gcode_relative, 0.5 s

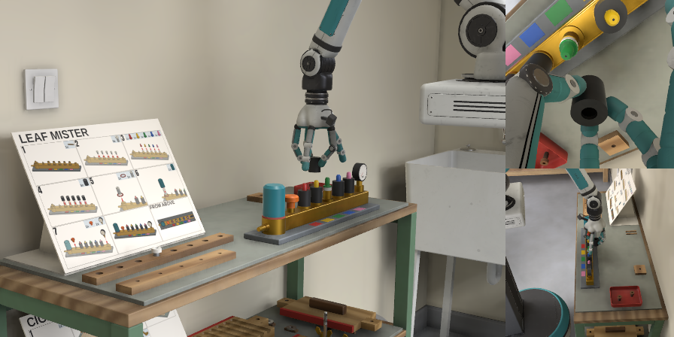R 506 -131 158, 1 0 -100, 98 -19 1, 25, tips 0 -19 145, 93 -30 143, 12 16 146, -13 17 146, -93 -30 143. Camera -163 1670 441, 42 -89 -16, -90 -43 1

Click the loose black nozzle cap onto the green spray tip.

G91 G1 X-34.1 Y6.4 Z-21.3 A0.0 B0.0 C0.0 S10.3
M100 (little) 2.6 1.2 1.2
